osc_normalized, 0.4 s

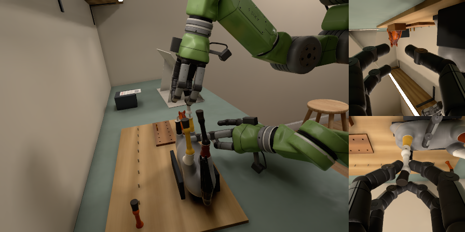R 581 -201 203, 33 -5 -94, 15 99 0, 6, tips 19 -12 146, 18 10 146, -18 5 145, -18 -5 145. L 492 -208 78, 35 -91 -22, 94 34 8, 21, tips 18 4 145, 18 -33 147, -18 -33 146, -18 108 124. Base. Camera 733 260 359, -24 -89 -38, -94 31 -12

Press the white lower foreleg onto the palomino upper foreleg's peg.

[0.002, -0.003, -0.034, 0.000, 0.000, 0.000, 1.00, 0.000, 0.000, 0.000, 0.000, 0.000, 0.000, 0.000, 0.000, 0.000, 0.000, 0.000, 0.000, 0.000, 0.000, 0.000, 0.000, 0.000, 0.000, 0.66, 0.000, 0.000, 0.000, 0.000, 0.000, 0.000, 0.000, 0.000, 0.000, 0.000, 0.000, 0.000, 0.000, 0.000, 0.000]
